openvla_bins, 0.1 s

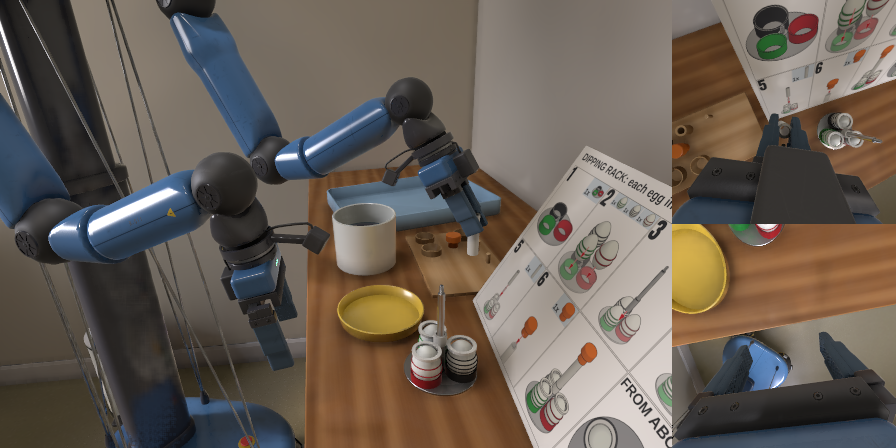R -72 150 601, 26 88 39, 4 40 -92, 94. L 225 0 713, 49 87 8, -52 37 -77, 17. Base. Camera 463, -7 -92 -39

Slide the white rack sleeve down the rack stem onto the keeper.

128 128 128 128 128 128 255 119 129 112 129 134 131 35 128 128 128
